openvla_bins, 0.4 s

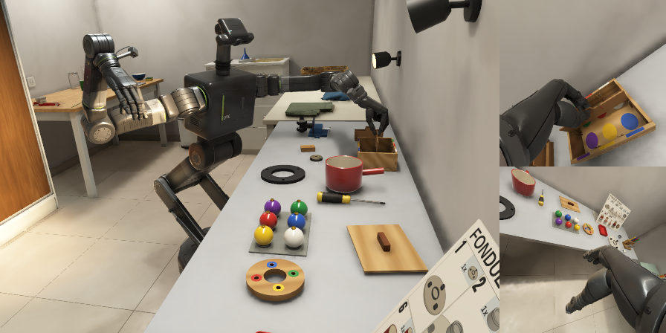R -355 -162 1143, 5 93 35, 73 20 -65, 96, tips 15 -12 123, 21 106 124, 4 106 125, -13 107 122, -28 104 102. L 486 -133 1442, 13 94 31, -95 3 30, 0, tips 16 -40 124, 24 -53 126, 7 -53 125, -10 -43 56, -22 -42 51. Base. Camera 1316, -5 -93 -35

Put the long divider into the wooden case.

128 128 128 128 128 128 255 128 128 128 128 128 128 128 128 128 128 128 128 128 128 128 129 138 132 128 128 128 0 128 128 128 128 128 128 128 129 127 128 128 128 128 128 128 128 128 128
